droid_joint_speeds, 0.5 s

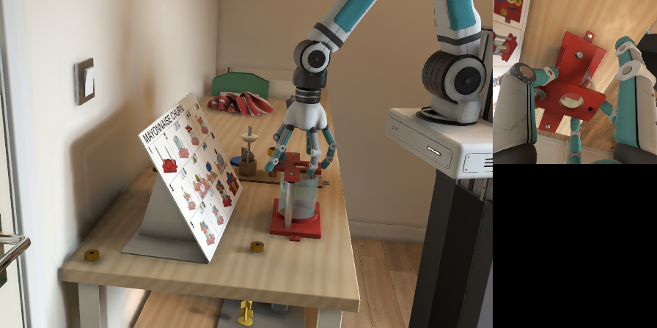R joints 2 9 135 1 36 -132, 427 -7 1000, 1 1 -100, -64 77 1, 89, tips 0 -52 146, 92 -30 144, 31 43 147, -30 43 147, -95 -31 143. Torso joints 746. Base. Camera 874 1173 1433, -24 -91 -34, -97 23 5

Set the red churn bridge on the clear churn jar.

[0.00, 0.04, 0.00, 0.00, -0.04, 0.00, 0.53, 0.000, 0.000, 0.000, 0.000, 0.000, 0.000, 0.000, 0.000, 0.000, 0.000, 0.000, 0.000, 0.000, 0.000, 0.000, 0.000, 0.000, 0.000, 0.000]
